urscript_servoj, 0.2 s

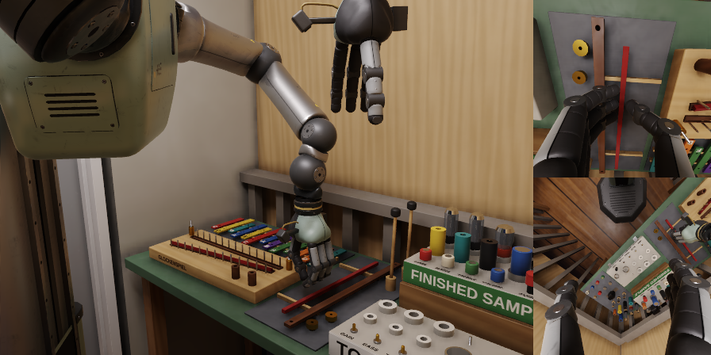R joints 132 18 -104 117 -71 35 100, 410 -33 466, 0 0 -100, 0 100 0, 126, tips 0 -75 145, 23 74 147, 0 74 147, -23 74 147. L joints 74 54 -115 114 -58 -24 96, 372 270 70, 0 0 -100, -65 76 0, 9, tips 0 14 145, 23 -13 147, 0 -13 147, -23 -12 146. Torso joints 912. Base. Camera 251 -706 531, 3 97 -24, 100 -4 -3
servoj([2.2986, 0.3188, -1.8201, 2.0407, -1.2354, 0.6078, 1.7394]) # right
rq_move(0) # right
set_thumb([0.000, -0.075, 0.145]) # right
set_index([0.023, 0.074, 0.147]) # right
set_middle([0.000, 0.074, 0.147]) # right
set_ring([-0.023, 0.074, 0.147]) # right
servoj([1.2840, 0.9456, -2.0003, 1.9936, -1.0072, -0.4164, 1.6769]) # left
rq_move(236) # left
set_thumb([0.000, 0.014, 0.145]) # left
set_index([0.023, -0.013, 0.147]) # left
set_middle([0.000, -0.013, 0.147]) # left
set_ring([-0.023, -0.012, 0.146]) # left
set_torso([0.912])
set_base([0.000, 0.000, 0.0000])

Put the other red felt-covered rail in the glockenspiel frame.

servoj([2.2984, 0.3183, -1.8203, 2.0399, -1.2354, 0.6078, 1.7391]) # right
servoj([1.2803, 0.9506, -1.9981, 1.9538, -0.9910, -0.3962, 1.6343]) # left
rq_move(221) # left
set_thumb([0.000, 0.018, 0.145]) # left
set_index([0.023, -0.017, 0.147]) # left
set_middle([0.000, -0.017, 0.147]) # left
set_ring([-0.023, -0.016, 0.146]) # left
set_base([0.000, 0.000, -0.0002])
